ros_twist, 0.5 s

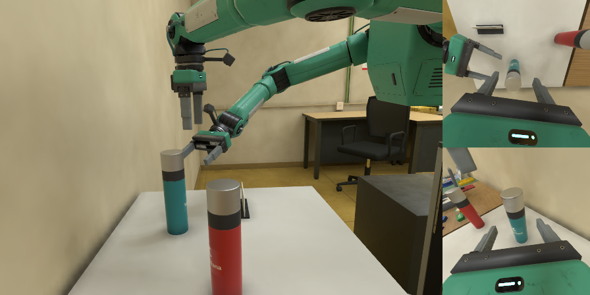R 672 163 180, 35 87 -34, 93 -38 -1, 88. L 642 246 297, 1 0 -100, 1 100 0, 76. Camera 439 885 388, 20 -95 -23, -98 -20 -4

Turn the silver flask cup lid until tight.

right_twist: {linear: {x: -0.002, y: -0.010, z: 0.006}, angular: {x: 0.00, y: 0.00, z: 0.00}}
right_gripper: {position: 0.088}
left_twist: {linear: {x: -0.012, y: 0.000, z: 0.004}, angular: {x: 0.00, y: -0.02, z: 0.00}}
left_gripper: {position: 0.076}
